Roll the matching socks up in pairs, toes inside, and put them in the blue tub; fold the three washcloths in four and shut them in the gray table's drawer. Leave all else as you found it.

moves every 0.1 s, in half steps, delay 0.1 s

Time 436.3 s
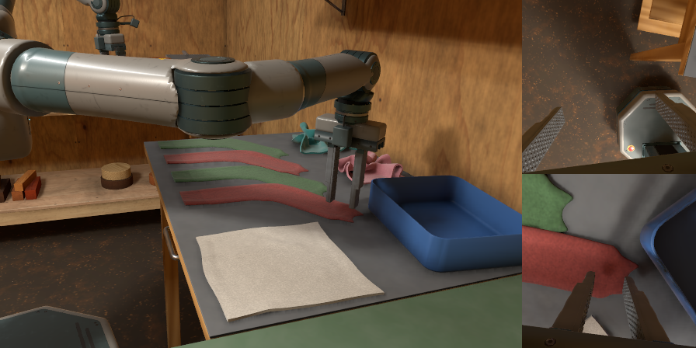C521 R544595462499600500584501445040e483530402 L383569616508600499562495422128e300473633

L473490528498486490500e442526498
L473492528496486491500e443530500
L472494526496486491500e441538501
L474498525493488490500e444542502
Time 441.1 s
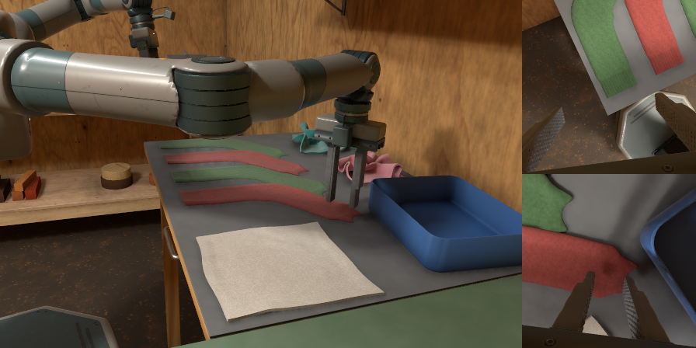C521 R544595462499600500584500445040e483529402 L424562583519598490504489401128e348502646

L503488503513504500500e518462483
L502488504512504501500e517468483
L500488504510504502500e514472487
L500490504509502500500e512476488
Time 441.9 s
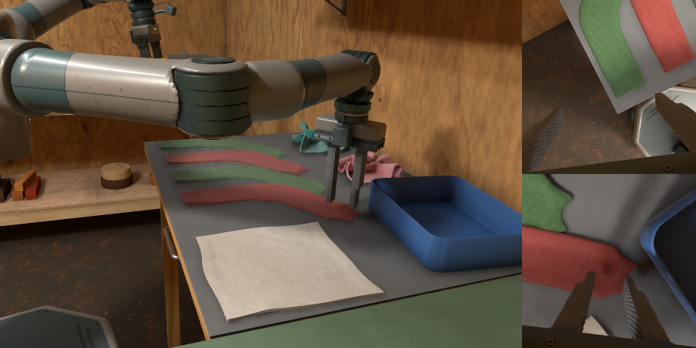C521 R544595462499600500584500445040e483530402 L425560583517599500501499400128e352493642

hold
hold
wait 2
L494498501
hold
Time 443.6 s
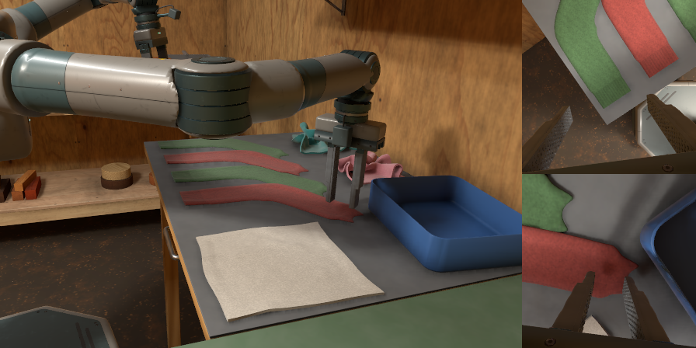C521 R544595462499600500584500445040e483530402 L432563569516599498483500401106e370493635

L544526391499538498500e602506439
L544528391499538498493e599514438
L544530391499538498500e598520435
L544530391500538500493e597522429
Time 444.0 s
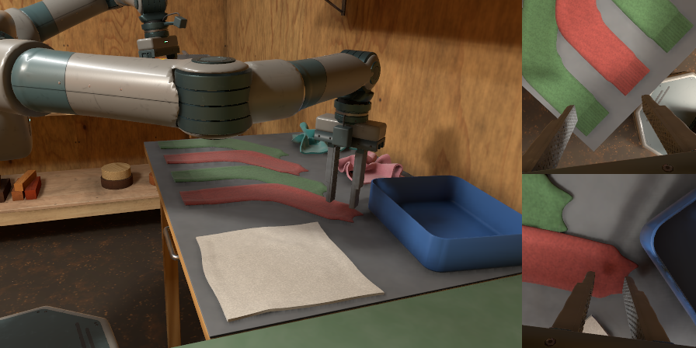C521 R544595462499600500584500445040e483530402 L440567551515599494462501407092e386493624

L542530390498538501500e592526427
L540530391498538501492e588528424
L540532391497538499500e583532422
L538534392499538498493
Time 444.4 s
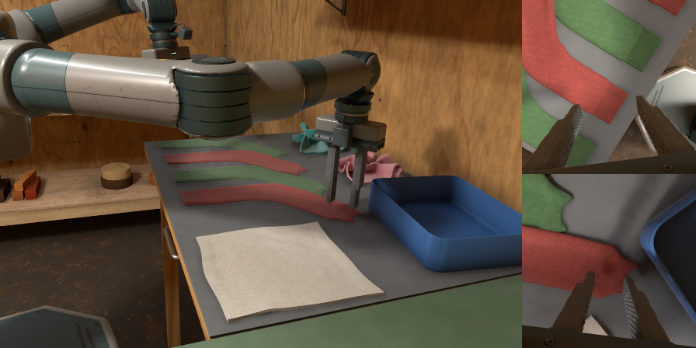C521 R544595462499600500584500445040e483529401 L447573533512599491443500418077e401497612

L538534392499538498500
L536536393500538500493
L536536393500538500500
L534538394500536500492e562534405
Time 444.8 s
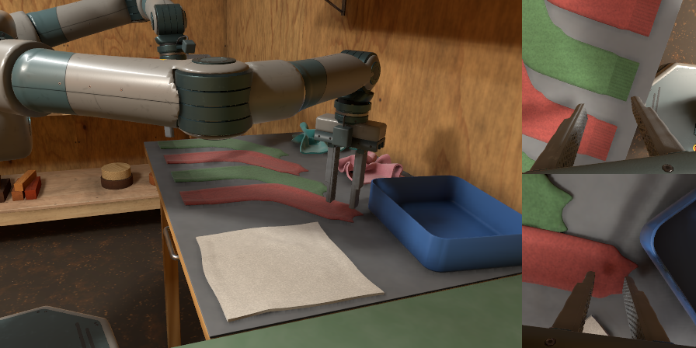C521 R544595462499600500584500445040e483530401 L454579515510599489427500432063e413503597

L533538394502534499500e558534401
L531542395502532499492e554540398
L530544394502532499500e549542396
L530546394502532499493
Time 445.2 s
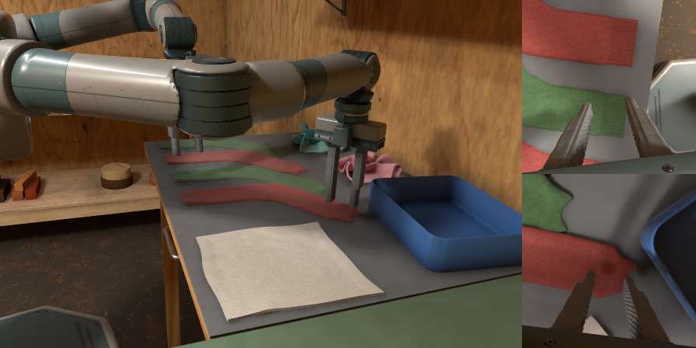C521 R544595462499600500584500445040e483529402 L460585497507599488415500448047e422509581

L530546394502534499500
L526544400502532499500
L517532428500522500500
L509516463499512498500
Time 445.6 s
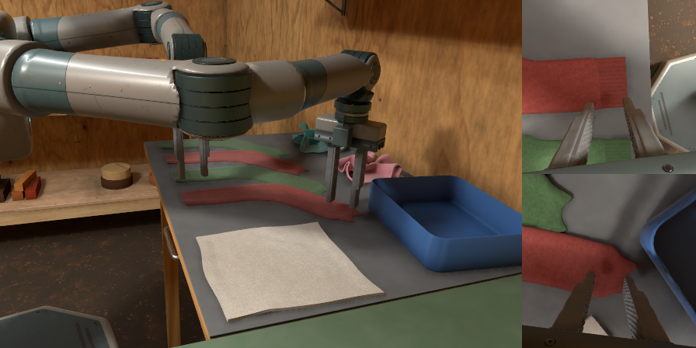C521 R544595462499600500584500445040e483530402 L465593480504599489407499464040e428516564

L501504488499504498500
hold
hold
hold
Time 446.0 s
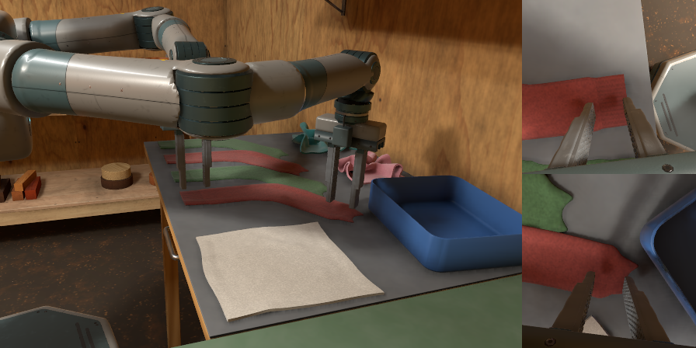C521 R544595462499600500584500445040e483530402 L466595477504599488405500467040e428517562

R498504501 L498506501
R498512501 L498512501
R498516501 L498518501
R498518501 L498518501
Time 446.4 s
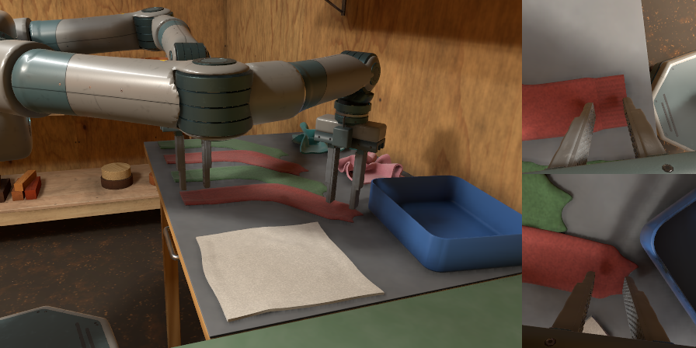C521 R544596462499600500584501445040e483530402 L466596477504599488405500467040e429518562

R497518499 L498518501
R496518500 L498518501
R496512500
hold
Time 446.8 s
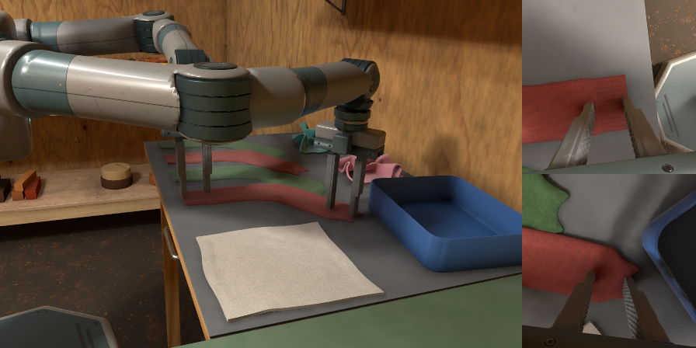C521 R544600462499600500584501445040e483532402 L466599477504599488405500467040e429520562

R498500501
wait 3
R496496502
R495494503
hold
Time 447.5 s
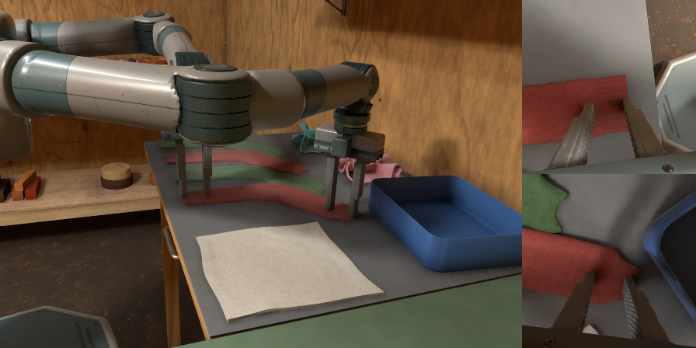C521 R544600462499600500584501445040e483532402 L466600477504599488405500467040e429520562

hold
hold
R498498501 L496502502
R498502501 L496504502
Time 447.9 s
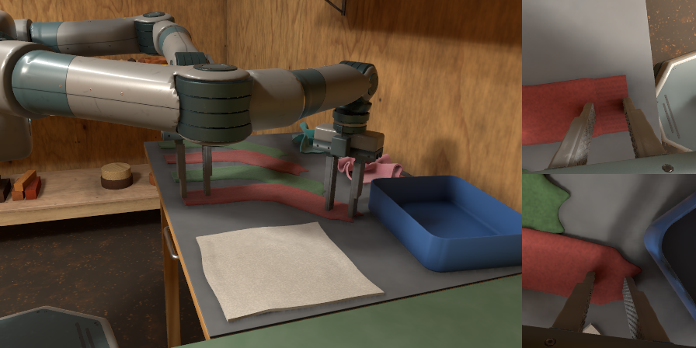C521 R543600462499600500584501445040e483532402 L466600477504599488405500467040e429520562

R498504501 L496506502
R498504501 L498504501
hold
hold
R496502502499500498495 L498504501500500500495
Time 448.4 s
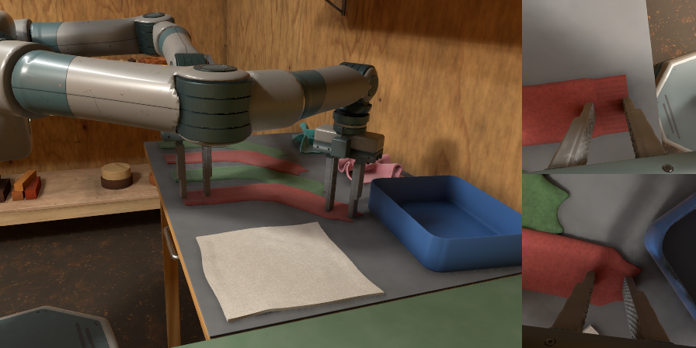C521 R543601462499600500584501445040e483532402 L466600477504599488405500467040e429520562

R495500503499500498490 L501504502500500500490
R493500503
R493500503500500500495 L503502503500500500494
R493500503 L504502505
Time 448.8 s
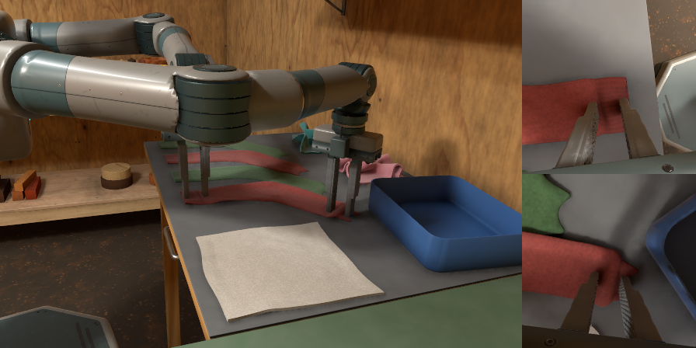C521 R543601463500600500584500445025e483532401 L466600477504599488405500467025e429521562

R493500503500500500495 L506502504500500500495
R491500504
R493500503500500500495 L503502503500500500495
R491500504 L503502503
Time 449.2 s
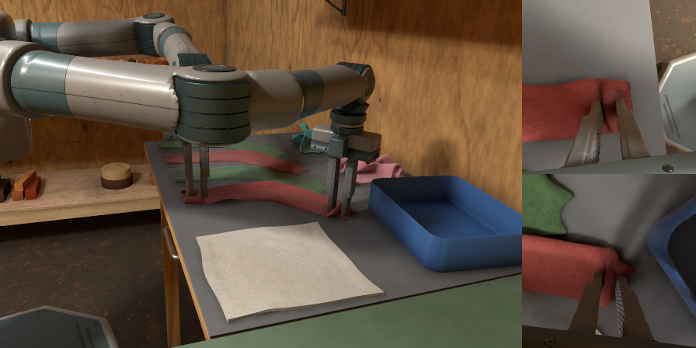C521 R542601463500600500584500445015e483532401 L467600478503599488406499467015e429521562

R493500503500500500495 L503502503500500500495
R491500504 L504502505e500496496
R493500503500500500497 L503502503501500497497e500496496
R491500504 L506502504
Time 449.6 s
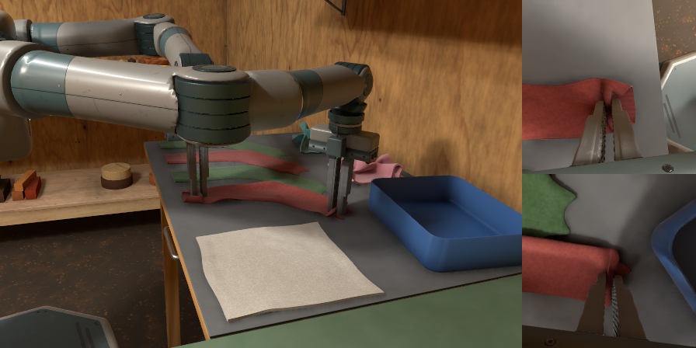C521 R541601464500600500584500445005e483532401 L468600478503599488406499467004e429520562

R493500503500500500495 L503502503499500498495
R491500504 L506502504500500500500
hold
L503502503
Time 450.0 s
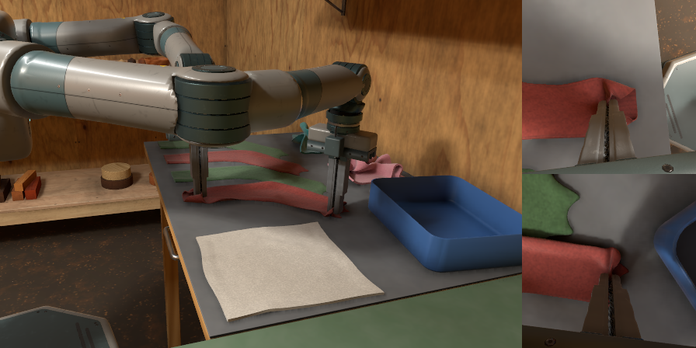C521 R541601464500600500584500445003e483532401 L469600478504599488406500467002e429520562

hold
hold
R490476507501500497500 L495476509
R483450515502500495500 L490452516
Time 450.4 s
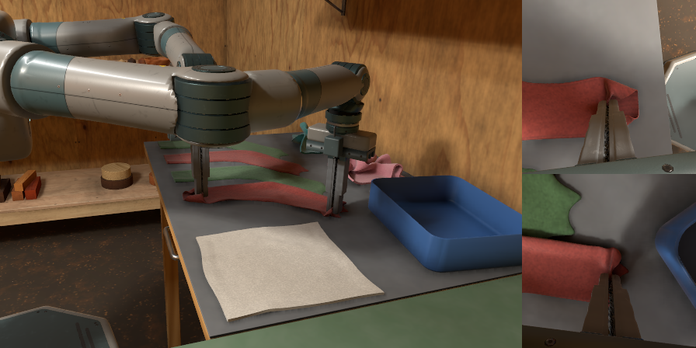C521 R540600464500600500584500445003e483532401 L469600479503599489406500467002e429520562

R479430521502500490500 L485432520
R476422524504500489500 L480426524
R477428526504500489500e498472496 L480428527
R479434530504500489500e501474502 L479436530
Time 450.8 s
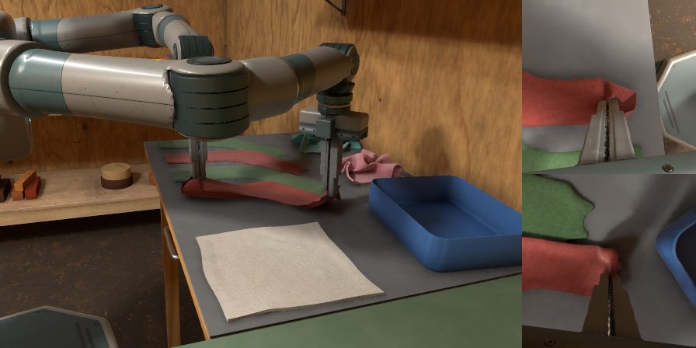C521 R537589468506600502583496445003e482528398 L467589482504599488405500467002e427513567

R478444532502500490500e499476503 L480444533
R477452537502500490500 L479454536e485470534
R476460538 L478462539501500502500e486474531
R475464542503500497500 L477466541503500501500e487474530
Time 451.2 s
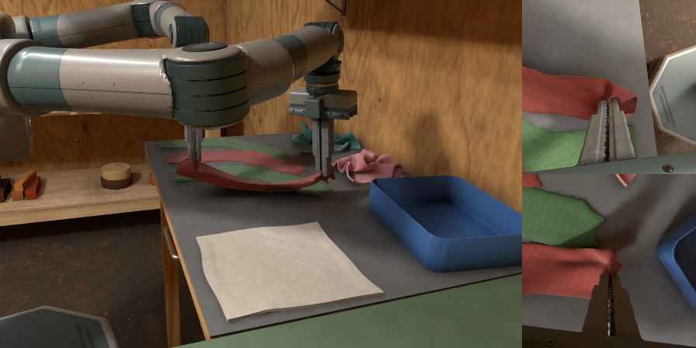C521 R534581473511599503583493445003e482524399 L464581488504599489406500467002e425508572

R474472543501500497500 L475474545505500502500
R474476548501500497500 L474476548505500502500
R473476550501500497500 L475476551505500502500
R472476555501500497500 L474476554505500502500
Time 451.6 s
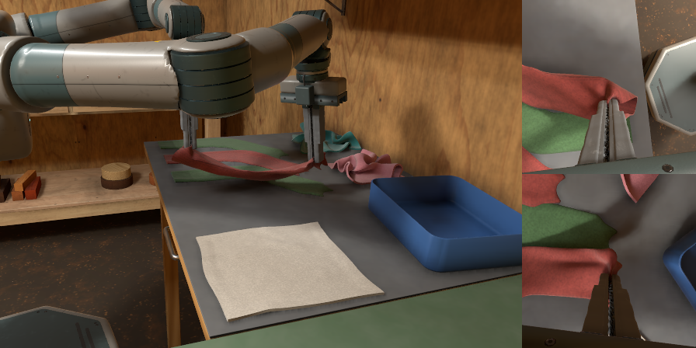C521 R530577481512599504583492445003e483522403 L460577495503600491406500467002e422504578

R471476557501500497500 L474478558505500502500
R470478560501500497500 L472480559505500502500
R470480564501500497500 L472480564505500502500
R471482566501500497500 L471482566505500502500e474482548
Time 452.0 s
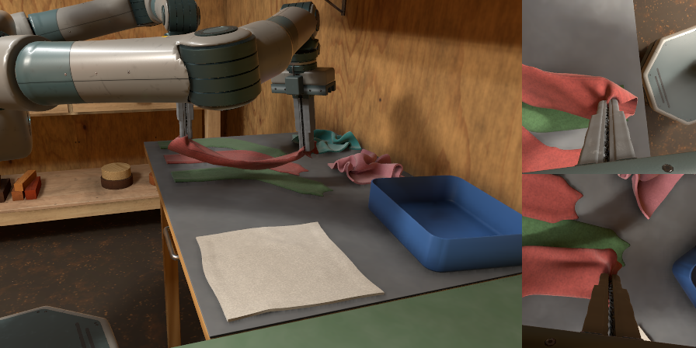C521 R526574490514599505583491445003e486520409 L457574505502600494406500467002e419502586

R471484571501500497500 L471484571506500504500
R470486573 L470486573506500504500
R469488576501500497500 L469488576
R468490579501500497500 L467490577505500502500
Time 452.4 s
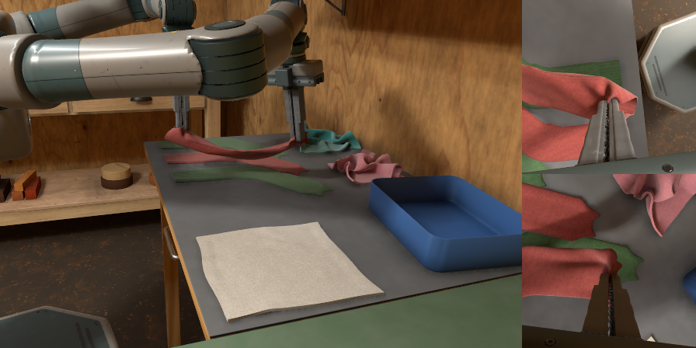C521 R521572502515599505583490445003e488518418 L452572517501600497406500467002e413499595

R468492583 L467492581505500502500
R469494581501500497500 L468494579505500502500
R479496558 L476496557
L484498532503500501500
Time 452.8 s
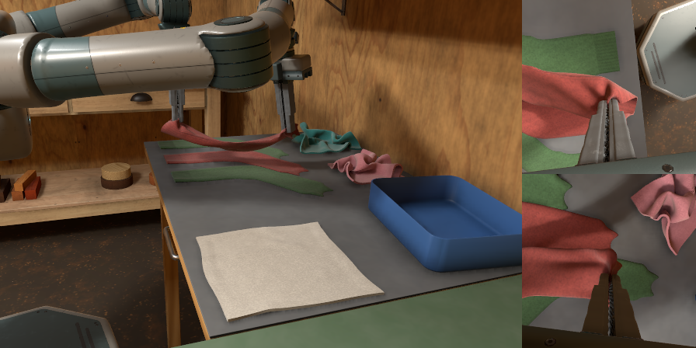C521 R517571515516599505583490445003e490517429 L448571529500600499406500467002e407499604

R493496510
hold
hold
hold
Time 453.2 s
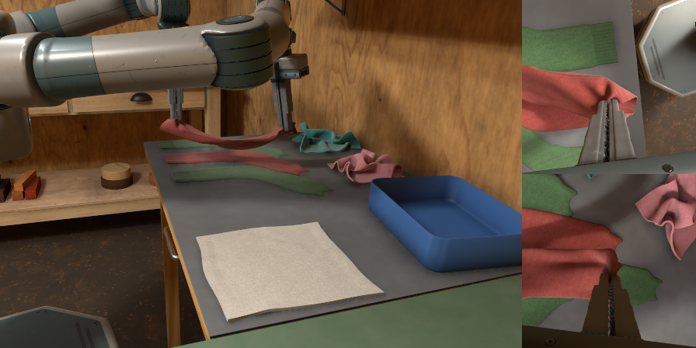C521 R516571516516599506583490445003e490517430 L447571530500600500406500467002e407499605

hold
hold
L498498501
hold
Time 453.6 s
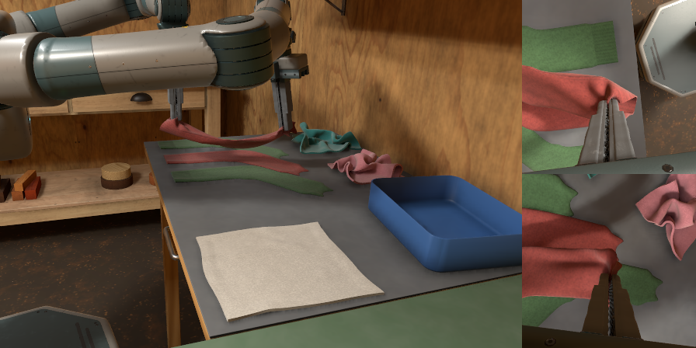C521 R516571516516599506583490445003e490517430 L447571530500600500406500467002e407499605

R498498501
hold
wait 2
R497508532498500501500 L497510532e486506522
R499520564499500503500 L499520564
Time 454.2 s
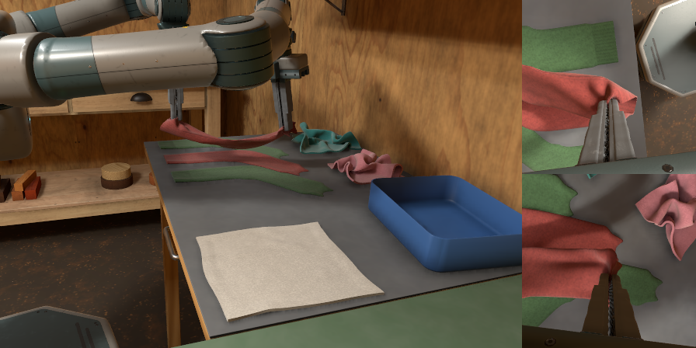C521 R517571516516599506583490445003e490517430 L447571531500600500406500467002e406499606

R498530587497500503500 L498530587
R499532589497500503500 L497534589
R500534575498500505500 L497536574
R498534558 L498536558
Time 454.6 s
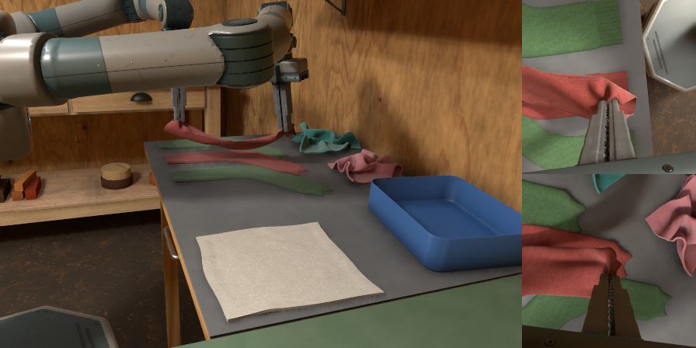C521 R517576529513599504583491445003e491520445 L447576544500600499406500467002e400503616

R499536540500500504500 L499536540
R499536522498500505500 L498538525
R499538507498500505500 L499538507
R500540496499500507500 L500540496
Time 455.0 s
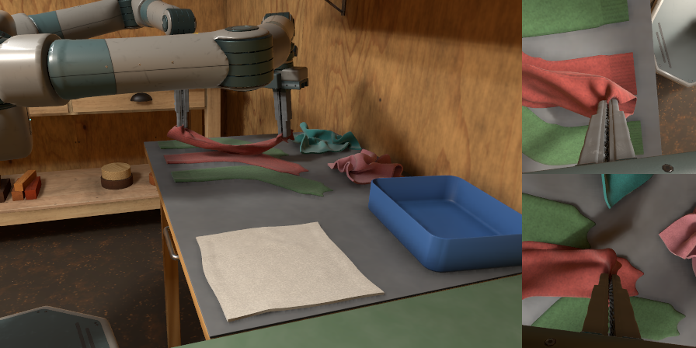C521 R517582536510599503583494445003e491523451 L447582550500600500406500467002e398508619

R500540487499500507500 L498542486
R500542480497500508500 L498542481e516520488
R500538480497500508500 L498538481e516520488
R500534480 L498536481
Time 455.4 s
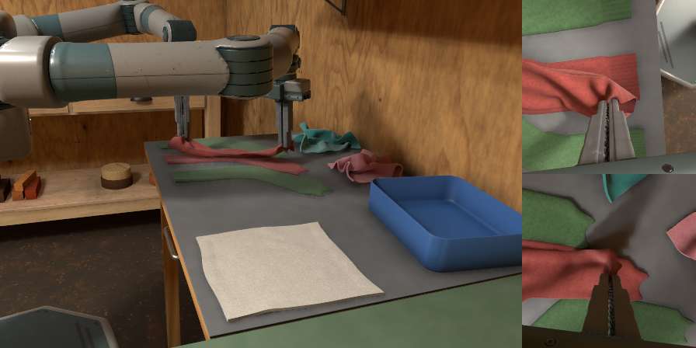C521 R517589534505600502583497445003e491527450 L447589548500600500406500467002e401511618

R499532483498500505500 L499532483
R499530483 L498530486
R498528486497500503500 L498526486
R498524486499500503500 L496526486
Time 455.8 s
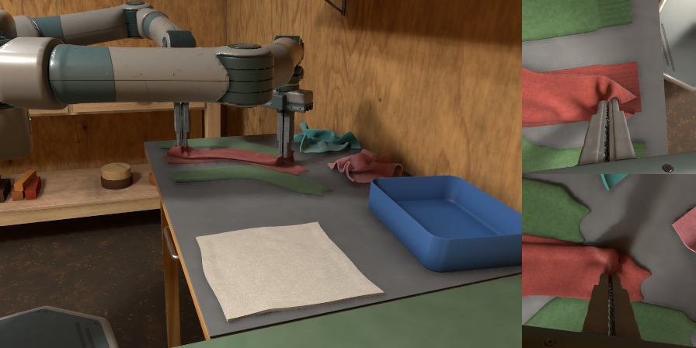C521 R518595531502600501583499445003e492530448 L447595545500600500406500467002e403515616

R497524488499500503500 L496524486
R497520488499500503500 L497522488
R497514493 L498514490
R497506495
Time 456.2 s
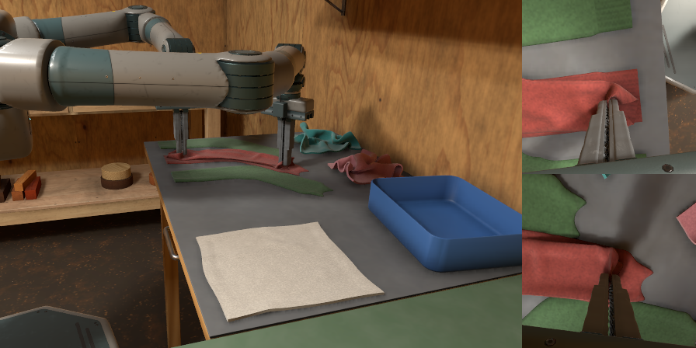C521 R517599529501600500583500445003e492532447 L447599543500600500406500467002e404517615

L497500499
hold
hold
hold
R501496497500500500510 L496498500500500500510
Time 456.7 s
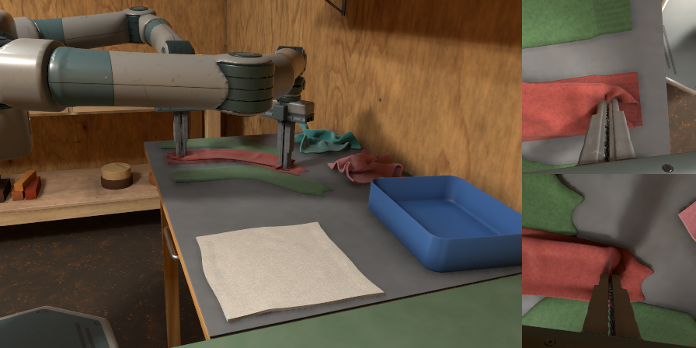C521 R517599528500600500583500445003e492532447 L447599543500600500406500467002e404517615

R505496496500500500515 L493500499500500500511
R506496495 L490500498
R508498494500500500509 L490500498500500500507
R508498494 L489498496
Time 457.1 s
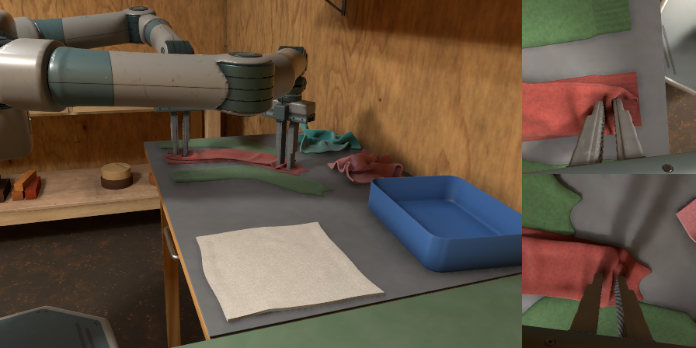C521 R518599528500600500583500445028e492532446 L447599543500600500406500467021e404517615

R508498494500500500509 L489498496500500500506
R508498494 L489498496
R507498492500500500509 L490500498500500500507
R507498492 L490500498
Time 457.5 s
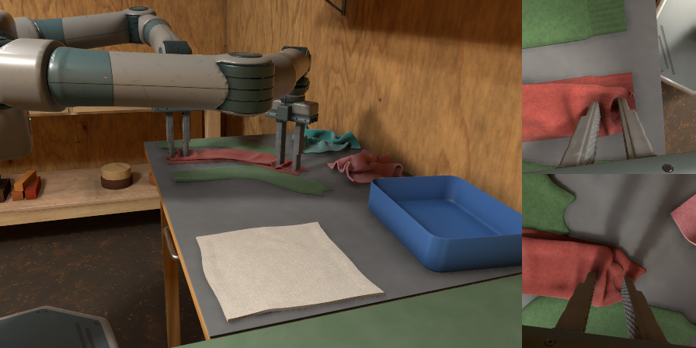C521 R520599527500600500583500445046e492532446 L445599542500600500406500467034e404517615

R507498492500500500509 L490500498500500500507
R508498494 L490498498
R508498494 L490498498
hold
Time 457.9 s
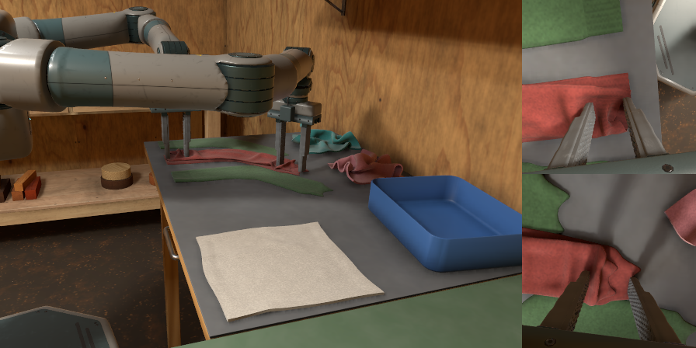C521 R522599525500600500583500445054e492532445 L444600542500600500406500467040e404517615

hold
hold
hold
L496470500500500500505
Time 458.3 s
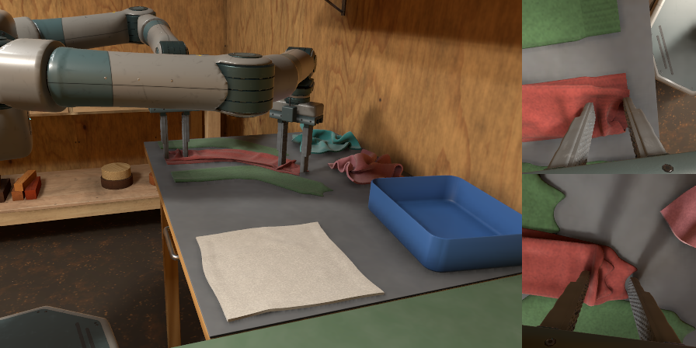C521 R522600525500600500583500445054e492532445 L444600542500600500406500467040e404517615

L496442500
L495420504497496499500e482450508
L493418508497490497500
L486420517494484496500
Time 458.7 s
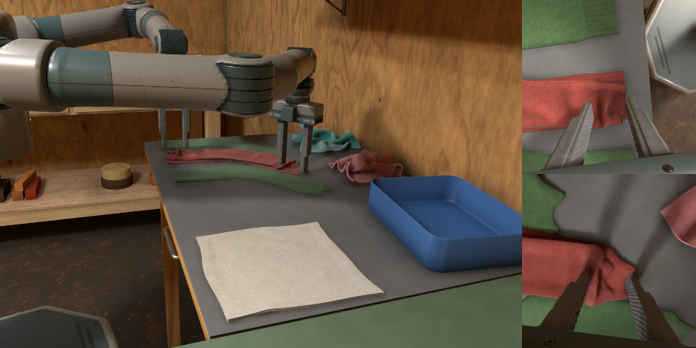C521 R522600525500600500583500445054e492532445 L443589542500600499406500465045e402510616

L479424530494482496503
L471426542492482497500
L463430553492482497500
L457434564492482497500
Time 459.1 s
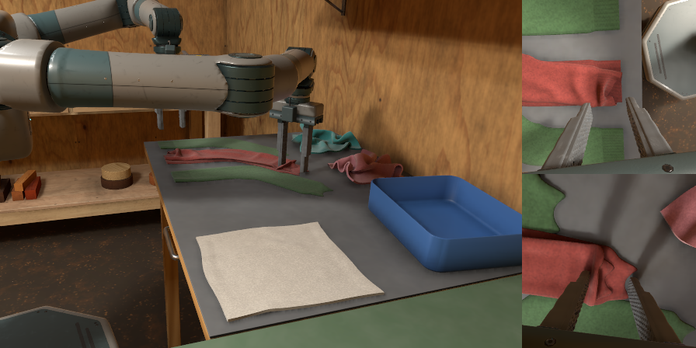C521 R522600525500600500583500445054e492532445 L439577548503600495410501456048e393504623

L454440568495484498500
L464458552496488500500
hold
hold
